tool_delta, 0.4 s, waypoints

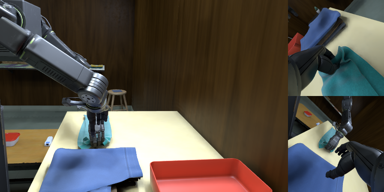R -154 299 782, -1 99 14, -7 -14 99, 64, tips 12 1 105, 18 78 105, 3 78 105, -11 78 102, -23 77 91. L -197 439 968, -2 99 15, -16 -15 98, 1, tips 12 -38 101, 14 -53 105, 3 -51 104, -11 -48 102, -23 -49 92. Base. Camera 454, 1 23 97, 100 -4 0

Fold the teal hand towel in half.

R500500500500500500501t500500500i500500500m500500500l499502499 L500526467511500500499t506471481i503522491m500510496r500501500l499501500 B500500500
